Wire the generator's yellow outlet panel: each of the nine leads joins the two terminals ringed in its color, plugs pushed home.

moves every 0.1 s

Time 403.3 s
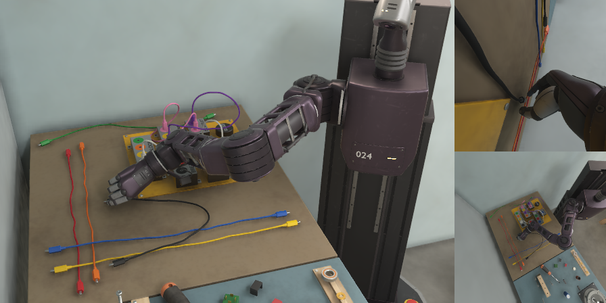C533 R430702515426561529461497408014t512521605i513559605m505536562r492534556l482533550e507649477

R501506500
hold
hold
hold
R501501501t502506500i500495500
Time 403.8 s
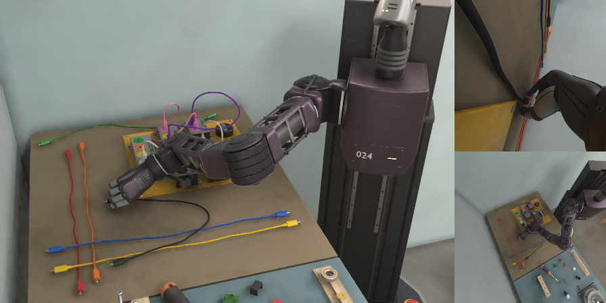C533 R431704515426561529461497408014t511521605i513558605m505536562r492534556l482533550e507651477

hold
R501502500t502506500i500495500
Rt502506500i501494500
Rt502506500i501493500
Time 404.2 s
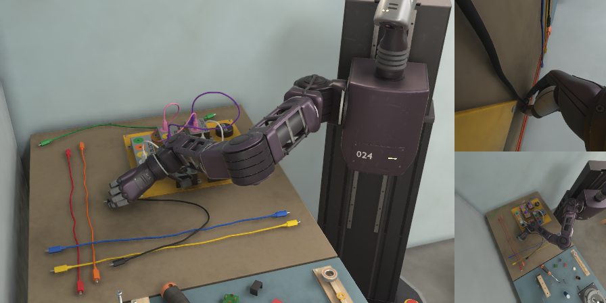C533 R431705515426561529461497408007t511526605i512555606m505536562r492534556l482533550e507651477

Rt502507500i501492500
R500502501t502507498i501491497
R500502501t503518493i503481492m500500498r500500498l500500498
R500502501500500499500t505527487i506471485m500500497
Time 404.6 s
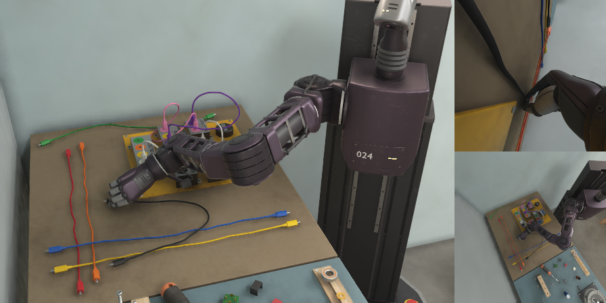C533 R430705515426561529462497408001t512531604i513553606m505537561r492534555l482533549e507651477

Rt504527487i506469484r500500497l501500498
Rm500500497l501500498
Rt503523489r500500498
Rm500500497r500500498l500500498
Rr500500498l500500498
hold
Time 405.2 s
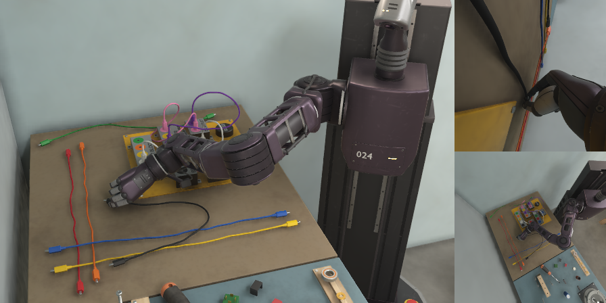C533 R430704515426561529462497408000t512533603i513552606m505537556r492534551l482533546e507651477

R501500501t503522490i506471486m500500498r500500498l500500498
R501497501
R502491501500501499500t502521491i505473487m500500498r500501498l500501499
R503482502499502497500t501518492i505476489m500500498l500501499e502481500
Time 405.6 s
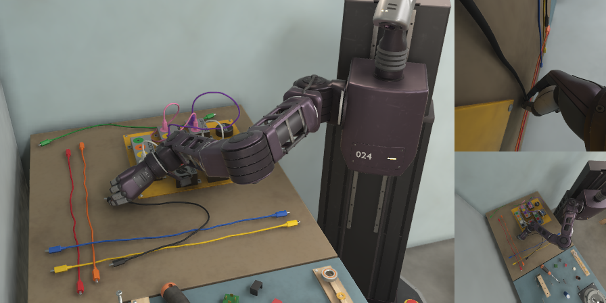C533 R431703515427562529461497408000t513531604i513551605m505537554r492534549l482533544e507650477

R504475502497503494500t499511496i503484494e501469503
R506471503495505491500t498508497i502487495m500501498r499501499l500501499e501460506
R507471504494508487500e502455510
R509471505493509485500i502488496e504452512
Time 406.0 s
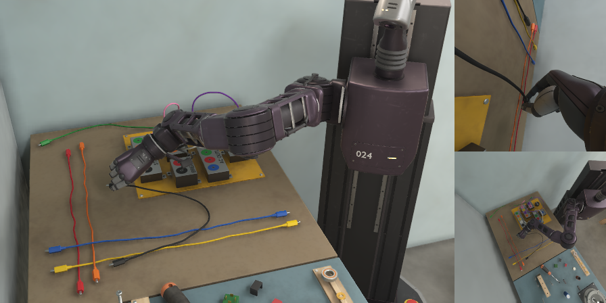C533 R433693517439573530453497412002t512529604i513550605m505538552r491535548l482535543e508636479

R510472506492510484500t500511496r500501499l500501500
R510472506491510484500
R509472507490510485500
R509472507490510485500
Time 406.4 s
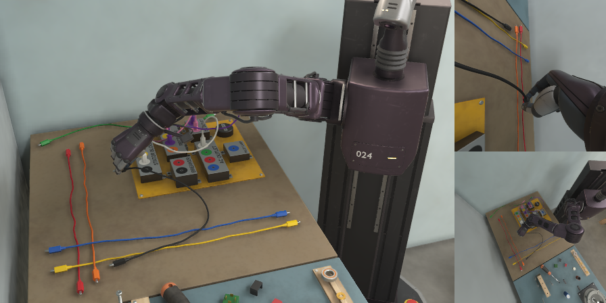C533 R437683519459587526442497419002t512530604i513551605m505538552r492536547l482535543e510619485

R510473507489510485500
R510473506489510485500
R511475507488510485500
R512477508488510486500e501476523
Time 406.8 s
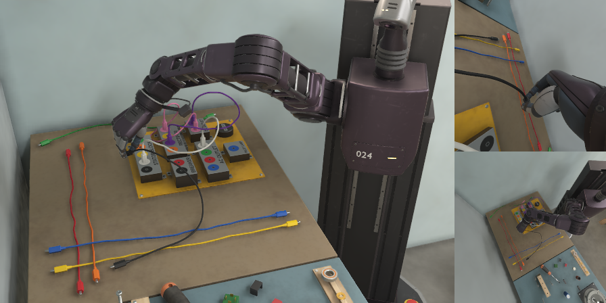C533 R441673521480597516431498428002t512530604i513551605m505538552r492536547l482535543e512607493

R514482509487510487500
R515485510487510487500
R516488510487510487500
R517489510486510488500
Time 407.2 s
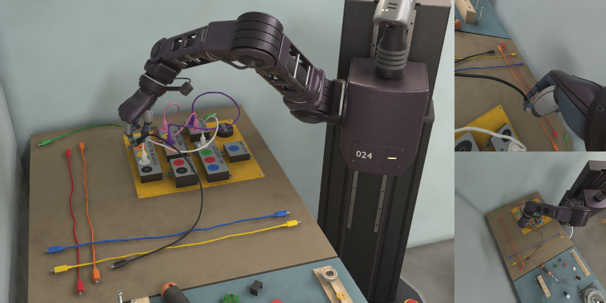C533 R447668524496600503423499436002t512530604i513551605m505538552r492536547l482535543e512600501

R517490511486510489500e499484523
R518490511485510489500e502480530
R518491511485510489500e502480533
R518493511485510490500
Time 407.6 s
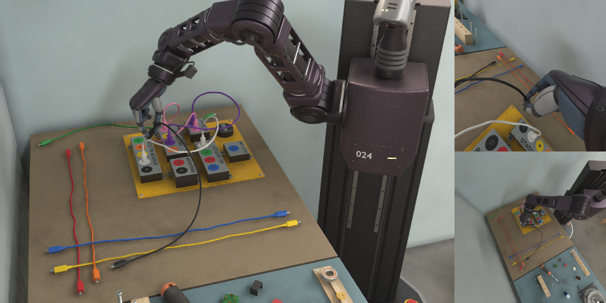C533 R454664528511597480414499449002t512530604i513551605m505538552r492536547l482535543e513593511

R518499511484510491500
R519509511484510492500
R520520512484510492500
R520529512484510493500
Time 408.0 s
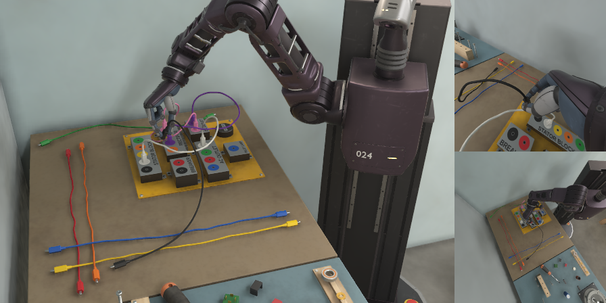C533 R462668532517589458408499462002t512530604i513551605m505538552r492536547l482535543e510590521

R520534511484509493500
R518534510485508494500
R515527508488507496500i502486495
R510518505492505498500t500510497i502488496
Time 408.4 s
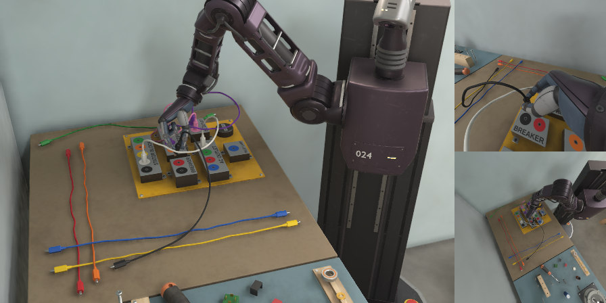C533 R468680535517578440404499472002t512529604i513551605m505538552r492536547l482535543e500593535

R507510503496503499500
hold
hold
hold
R501502499t501512496i502486495
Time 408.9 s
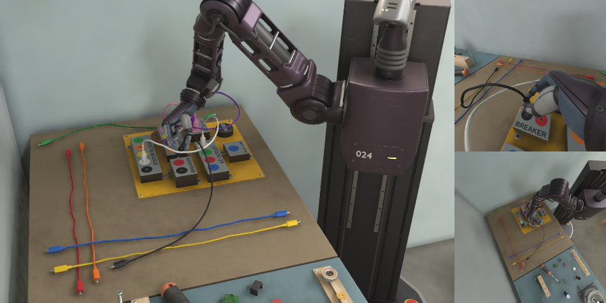C533 R469682535517576438404499473002t512529604i514550605m505538552r492536547l482535543e498595538

R502506499t501515495i502484494
R503511499
R504515500
R503514500501500499500
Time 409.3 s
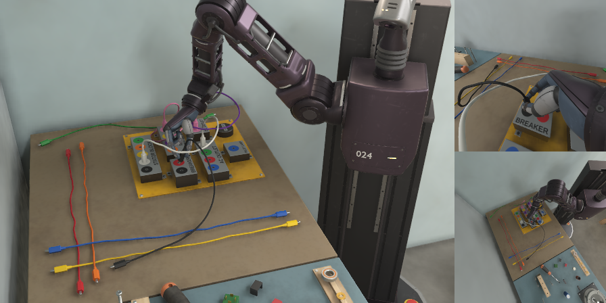C533 R470686535517577438404500473002t512530604i513550605m505538552r492536547l482535543e495597539

R503510500
hold
hold
R501500499
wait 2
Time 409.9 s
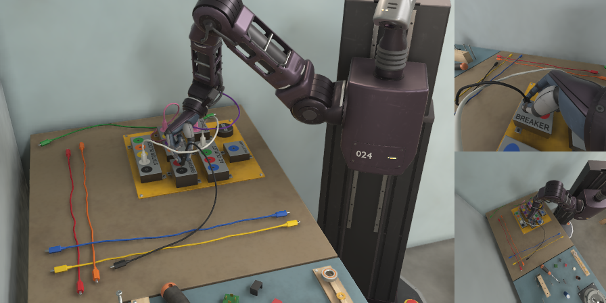C533 R470688535517577439404500473002t512530604i513550605m505538552r492536547l482535543e493599540

R501501500
R502503500
R502505500
R502506500
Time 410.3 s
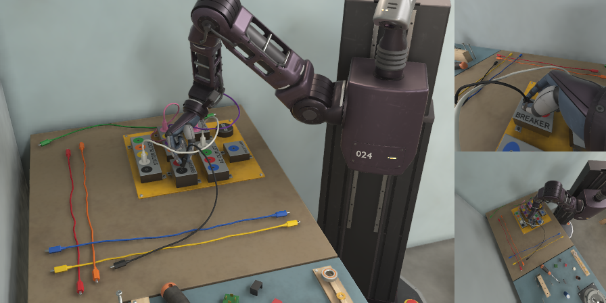C533 R470690535518577438404501473002t512530604i513550605m505538552r492536547l482535543e492599541

R501506500
R499505499500500501500
R498503498
R497502498t501519493i504481492
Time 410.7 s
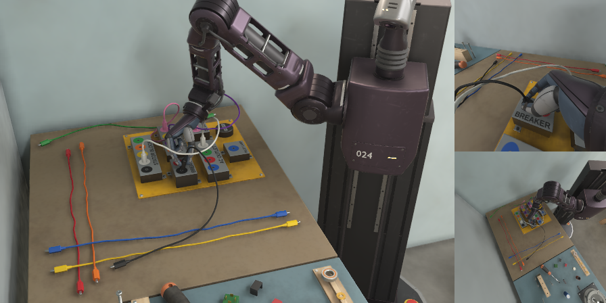C533 R470691535517577438404500473002t513529604i513550605m505538552r492536547l482535543e491601541

R496502498t500522491i504478490
R497502498t501525488i505475487
R498502498500500500500t501528486i506473485
Rt501531484i506471483
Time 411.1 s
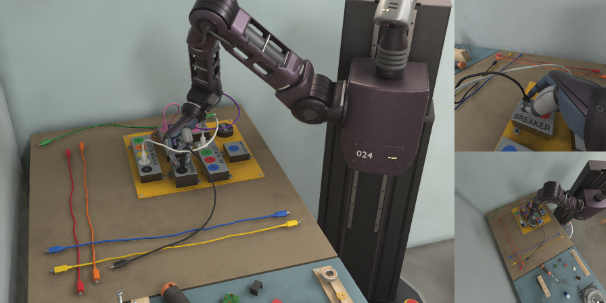C533 R469691535517577438404500473000t515530604i513549605m505538552r492536547l482535543e491601541

Rt500532483i506470481
hold
hold
R499503499500492500500
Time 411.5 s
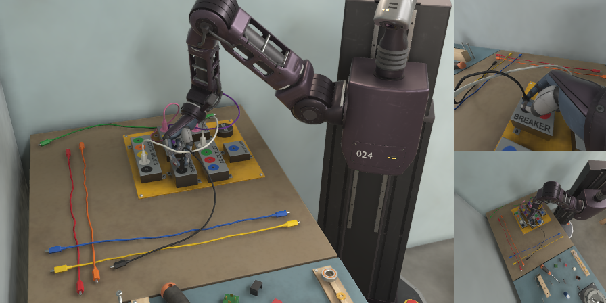C533 R469691535517577438404500473000t515530604i514548605m505538552r492536547l482535543e491601541

R498504499500483500500e494507507
R497505500500478500500
R498506500501480500500
R499505499501494500500
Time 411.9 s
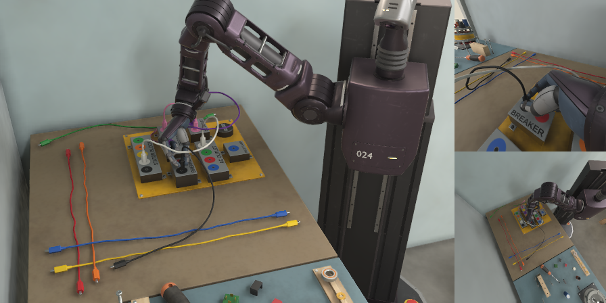C533 R469692535531576444413499451000t516530604i514548605m505538552r492536547l482535543e489604543

R501504499501510500500
R503504500500520500500t496531483
R503504500500522500500
R502504500501523500500
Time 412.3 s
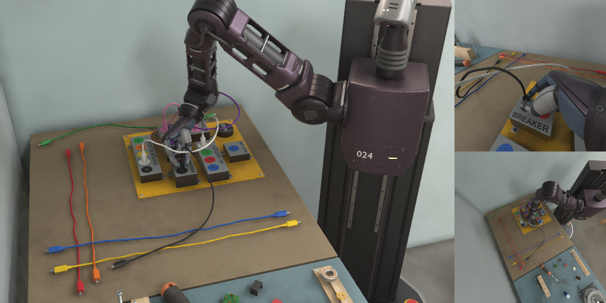C533 R469692535521576439405499467000t516530604i514548604m505538552r492536547l482535543e490602543

R502504499501523500500
R503504499501523500500
R501504499500519499500
R500504499501506499500
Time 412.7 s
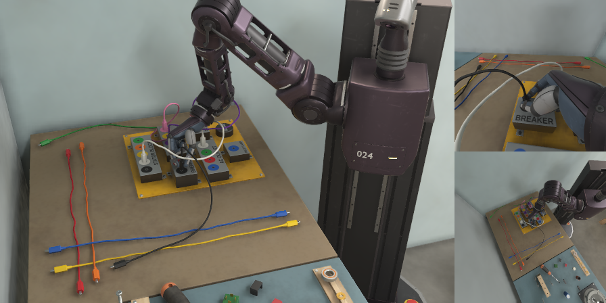C533 R469692535502576435400500496000t516530604i514548604m505538552r492536547l482535543e492600542

R499504499501491500500
R498504499501481500500t495531483
R498504499500480500500
R499504499501486500500
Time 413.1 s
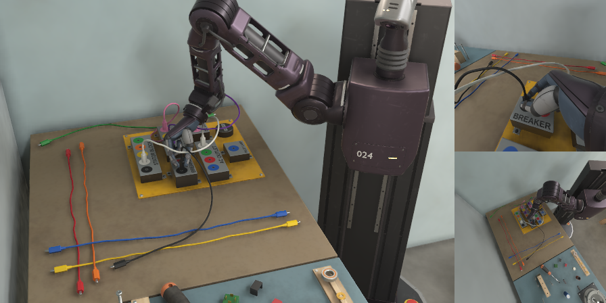C533 R469692535515576437403500476000t516530604i514548604m505538552r492536547l482535543e491601542

hold
hold
hold
hold
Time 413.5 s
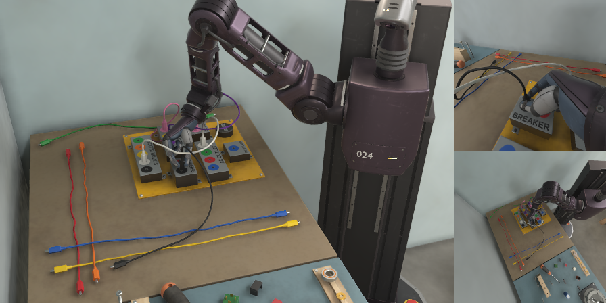C533 R469692535517577438404499473000t516530604i514548604m505538552r492536547l482535543e490602543

R499504499500491500500t494531483
R498504498500483500500e493507507
R497505498500478500500e492508507
R497505498501481500500
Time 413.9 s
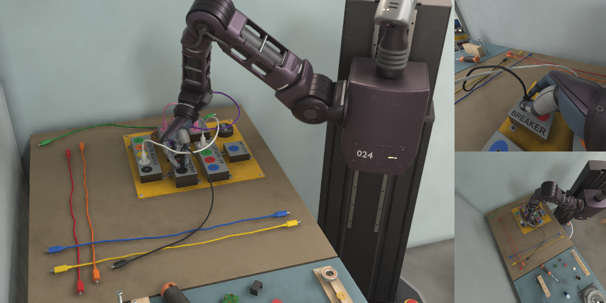C533 R469692535529576443411499454000t515530604i514548604m505538552r492536547l482535543e489603544

R499505499501494500500
R501504499501509500500
R502504500500519500500
R502504500500523500500
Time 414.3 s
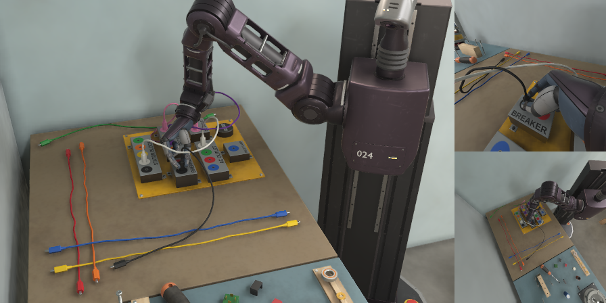C533 R469693535523576440407499464000t514530604i514548605m505538552r492536547l482535543e489603544

R502504500501523500500
R502504500501523500500t495531483i505470481
R502504500501523500500
R501504500500520500500
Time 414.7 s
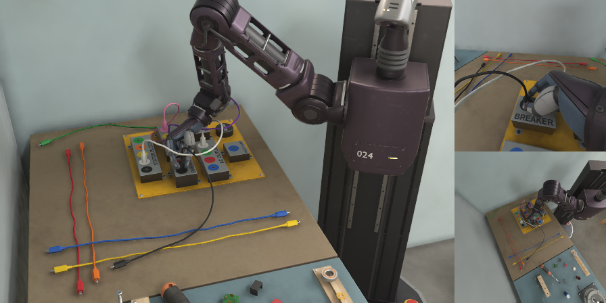C533 R469693535504576436400500493000t510531603i515548605m505538552r492536547l482535543e491601543

R500504500501506500500
R498504500501491500500
R497504500501481500500
R497504500500479500500t502530484
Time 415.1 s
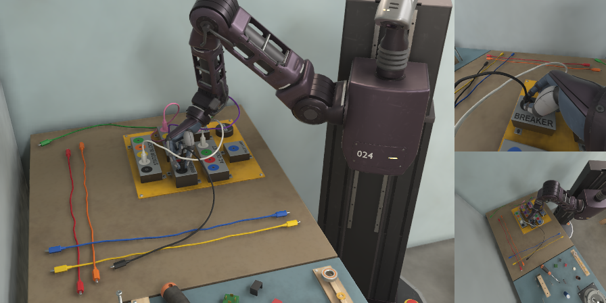C533 R469693535509577436401500485000t508531603i515548605m505538552r492536547l482535543e491601543

R498504500500486500500
hold
R499503500501498501500
hold
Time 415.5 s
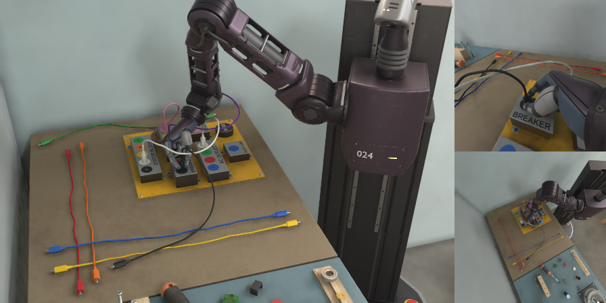C533 R469693535517576438404500473000t509531603i515548605m505538552r492536547l482535543e490602544

hold
hold
R498504500501492500500t502531483i504471482
R498505499501484500500
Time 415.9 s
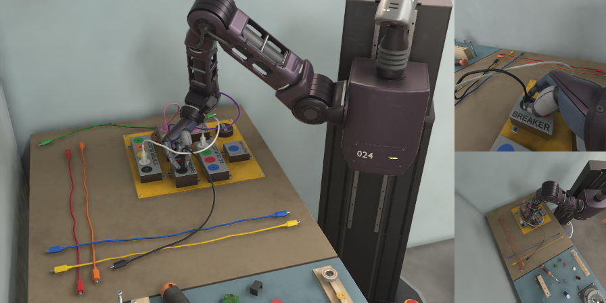C533 R469693535519577439405500470000t510531603i515548605m505538552r492536547l482535543e489603544

R497505499500479500500
R497505499500480500500e493509506
R499505499500494500500t502531484
R501505500501509501500
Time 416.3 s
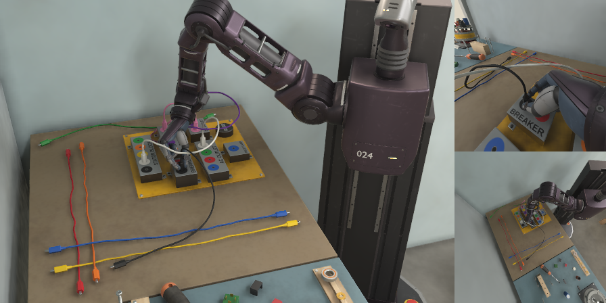C533 R468693535531576443412500452000t512531604i515548605m505538552r492536547l482535543e488605545

R502505500501519500500
R502505500501522500500
R502506500500523500500
R502506500501523500500
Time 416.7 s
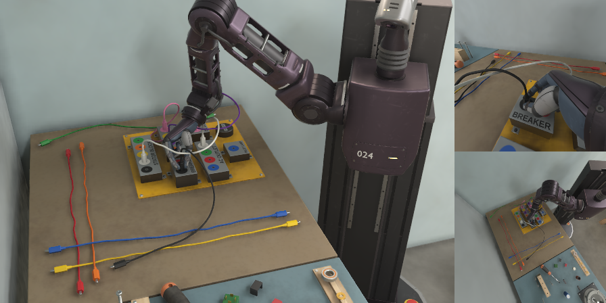C533 R469693535513576437402499478000t509531603i515548605m505538552r492536547l482535543e490602545

R502506500501523500500t507531483i504470482e498502490
R501506500501520500500e496504486
R500507500501506500500
R498506500501491500500
